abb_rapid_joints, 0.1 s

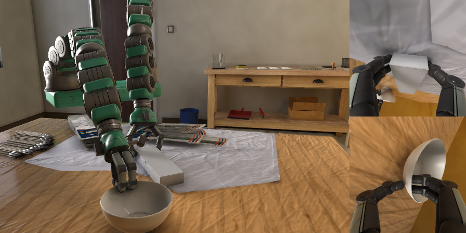R joints -19 28 17 6 8 10 -17, 986 -288 749, 65 -4 -76, 76 -5 65, 9, tips 0 -15 129, 12 10 130, -12 11 130. L joints -29 18 3 22 -25 4 -50, 713 -105 724, 41 -16 -90, 15 98 -10, 66, tips 0 45 145, 12 -38 146, -12 -39 147. Camera 1560 -513 1080, -82 51 -24, 53 85 -1
T_ROB_R: MoveAbsJ [-19.0,27.6,16.8,6.5,7.5,10.3,-17.0], vmax, fine, tool0;
T_ROB_R: g_MoveTo 8.8;
T_ROB_R: Set_thumb [0.0,-15.1,129.1];
T_ROB_R: Set_index [11.5,10.4,129.7];
T_ROB_R: Set_middle [-11.5,11.2,130.2];
T_ROB_L: MoveAbsJ [-29.5,18.3,3.0,22.1,-24.9,3.7,-50.2], vmax, fine, tool0;
T_ROB_L: g_MoveTo 66.0;
T_ROB_L: Set_thumb [0.0,44.6,145.5];
T_ROB_L: Set_index [11.5,-38.1,146.5];
T_ROB_L: Set_middle [-11.5,-38.9,146.5];

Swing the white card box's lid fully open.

T_ROB_R: MoveAbsJ [-20.9,24.8,19.4,10.3,2.2,7.4,-18.0], vmax, fine, tool0;
T_ROB_R: g_MoveTo 0.0;
T_ROB_R: Set_thumb [0.0,-7.9,125.3];
T_ROB_R: Set_index [11.5,5.6,127.7];
T_ROB_R: Set_middle [-11.5,4.3,127.3];
T_ROB_L: MoveAbsJ [-28.0,17.6,0.8,23.6,-24.1,2.6,-47.7], vmax, fine, tool0;
T_ROB_L: g_MoveTo 51.3;
T_ROB_L: Set_thumb [0.0,30.7,144.5];
T_ROB_L: Set_index [11.5,-27.4,145.4];
T_ROB_L: Set_middle [-11.5,-27.4,145.4];
